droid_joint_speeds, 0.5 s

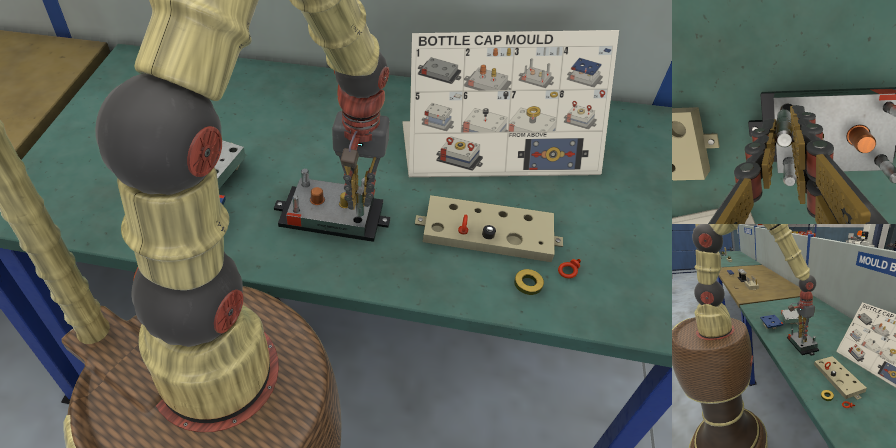R joints -7 7 32 110 -1 31 -16, 478 58 968, 0 -1 -100, -41 91 -1, 14. Torso joints 277. Base. Camera -203 -402 1807, 53 40 -75, 59 -81 -2

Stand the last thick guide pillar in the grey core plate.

[-0.01, 0.00, 0.01, 0.01, 0.00, -0.02, 0.01, 1.00, 0.000, 0.000, 0.000, 0.000]
